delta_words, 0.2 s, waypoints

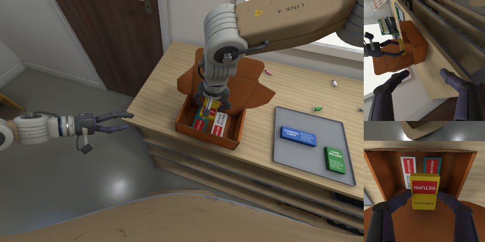R 103 456 339, 9 97 22, -93 1 37, 50, tips 0 -34 145, 0 33 146. L -190 464 280, 83 43 36, -47 88 1, 65, tips 0 41 146, 0 -40 147. Base. Head 0 58. Camera 1399, 0 85 52, 100 0 0

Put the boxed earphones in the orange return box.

R left 14 away 7 ccw 1 close 15t500510498i500485497 L right 0 open 1t500500500i500500500 B500500500
